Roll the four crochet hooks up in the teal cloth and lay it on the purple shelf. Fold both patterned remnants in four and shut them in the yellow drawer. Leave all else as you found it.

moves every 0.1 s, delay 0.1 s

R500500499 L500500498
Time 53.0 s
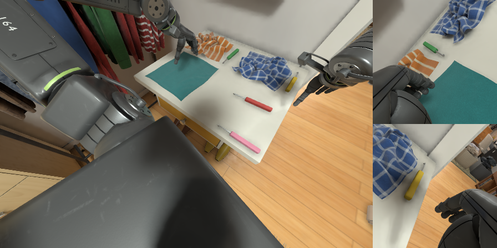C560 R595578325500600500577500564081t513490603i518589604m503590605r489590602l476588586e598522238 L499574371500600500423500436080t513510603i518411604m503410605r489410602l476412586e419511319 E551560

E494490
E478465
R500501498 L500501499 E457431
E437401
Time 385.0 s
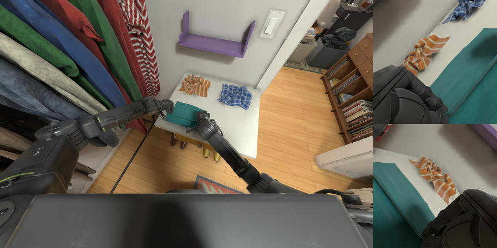C558 R520648353501596527501473596000t513533605i518543606m504539606r490539602l476540592e576624264 L478648370510598514446517417000t513468606i519459605m504461606r489461603l477460592e414589295 E500557

L502501499e499528477
Le503530475
Le506531475
Le510531475
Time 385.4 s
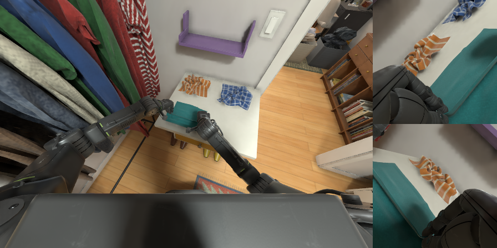C558 R520648353501596527501473596000t513533605i518543606m504539606r490539602l476540592e576624263 L479648369510599514446517417000t513468606i519459605m504461606r489461603l477460592e416597290 E500557

Le515532475
Le519531475
Le524529476
Le521523480
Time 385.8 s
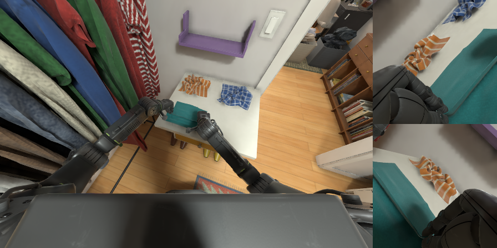C558 R520648353501596527501473596000t513533605i518543606m504539606r490539602l476540592e576624263 L479648369510599514446517418000t513468606i519459605m504461606r489461603l477460592e424609283 E500557

hold
hold
hold
hold
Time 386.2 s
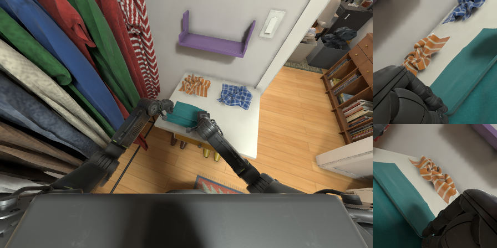C558 R520647353501596527501473596000t513533605i518543606m504539606r490539602l476540592e575624263 L478648369510599514446517417000t513468606i519459605m504461606r489461603l477460592e432615278 E500557

hold
hold
hold
R502502500 L502501500
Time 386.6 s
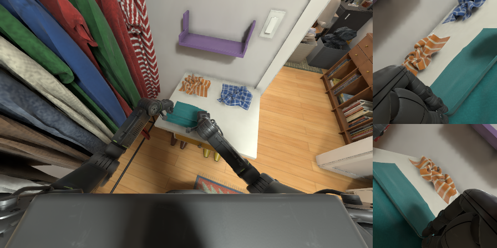C558 R520647353501596527501473596000t513533605i518543606m504539606r490539602l476540592e576624263 L479648369510599514446517417000t513468606i519459605m504461606r489461603l477460592e432615278 E500557

R503503501499500501500 L502502501
R503505503498500501500 L503503502501499500500
R504506504497500501500 L504504503
R504506505496500500500 L505505504
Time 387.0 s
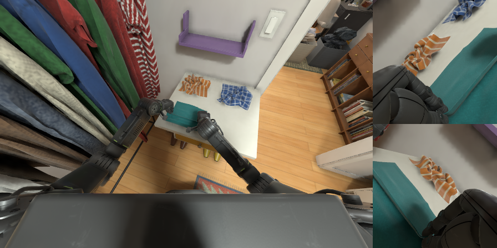C558 R521648354500597526501474597000t513533605i518543606m504539606r490539602l476540592e576624264 L479649370510598514446517417000t513468606i519459605m504461606r489461603l477460592e433615279 E500557

R504506504496500500500 L505505505
R503507504496500500500 L504505504
R503507503 L504506503
R502507502498500501500 L503506502
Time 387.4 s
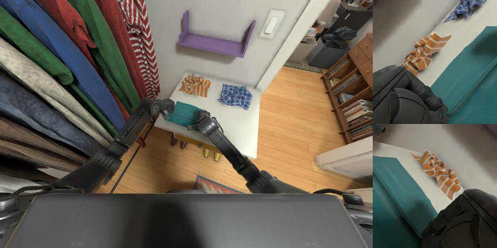C558 R521650355500598521501479598000t513533605i518543606m504539606r490539602l476540592e575624266 L480650372510598515447518417000t513468606i519459605m504461606r489461603l477460592e434615280 E500557

R502507502498500501500 L503506501
R502507502498500500500 L503507501
R502507501498500500500 L503507501
R502507501 L503506501
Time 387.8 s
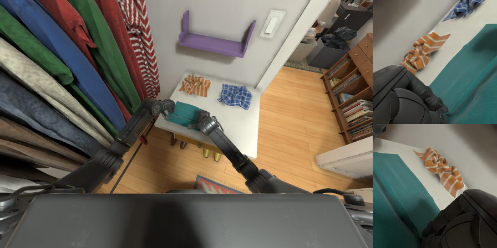C558 R522652356500598519501481598000t513534605i518543606m504539606r490539602l476540592e574623267 L480652373510598515447518417000t513468606i519459605m504461606r489461603l477460592e436615281 E500557

R502505500
R502503500499500500500 L502502500
hold
L502501499
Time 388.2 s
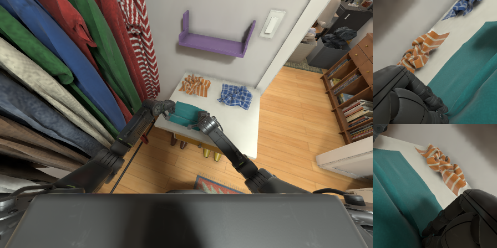C558 R522654357500598518501482598000t513534605i518543606m504539606r490539602l476540592e574623267 L481654373510598515447518417000t513468606i519459605m504461606r489461603l477460592e436615281 E500557

hold
hold
hold
R502503500 L502502499
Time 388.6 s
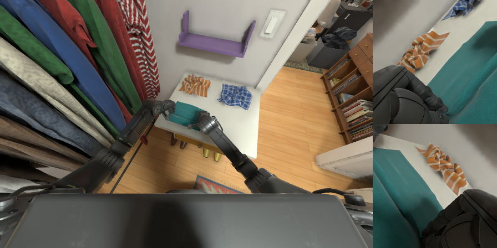C558 R522654357500599517501483599000t513534605i518543606m504539606r490539602l476540592e574623267 L481654373510598515447518417000t513468606i519459605m504461606r489461603l477460592e436615281 E500557

R502506500 L502504500
R502507501 L502506500
R502507501 L502506500
hold
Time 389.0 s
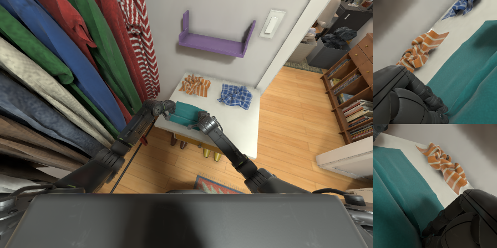C558 R522655357500599517501483599000t513533605i518543606m504539606r490539602l476540592e574623267 L481655374510598515447518417000t513468606i519459605m504461606r489461603l477460592e437615281 E500557

R502504500 L501503499
hold
L501501499
hold
